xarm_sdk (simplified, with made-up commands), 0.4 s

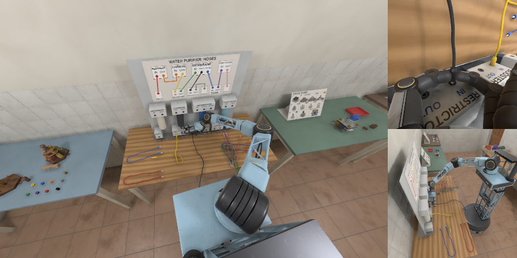R 790 -23 858, 11 55 -83, 9 83 56, 6, tips 0 -15 158, 30 125 157, 0 15 160, -30 123 158. Base. Head -16 50. Camera 12 182 1891, 62 -18 -77, -28 -96 0
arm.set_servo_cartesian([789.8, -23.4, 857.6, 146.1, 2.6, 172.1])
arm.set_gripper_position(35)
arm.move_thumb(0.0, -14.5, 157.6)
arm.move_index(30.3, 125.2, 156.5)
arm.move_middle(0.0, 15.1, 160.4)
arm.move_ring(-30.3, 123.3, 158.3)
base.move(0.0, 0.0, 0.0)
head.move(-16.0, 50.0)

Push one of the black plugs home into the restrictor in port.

arm.set_servo_cartesian([777.9, -18.5, 858.3, 145.7, 3.6, 173.0])
arm.set_gripper_position(42)
arm.move_thumb(0.0, -15.5, 157.6)
arm.move_index(30.3, 126.2, 156.5)
arm.move_middle(0.0, 15.9, 160.4)
arm.move_ring(-30.3, 124.3, 158.3)
base.move(0.6, 0.0, 0.0)
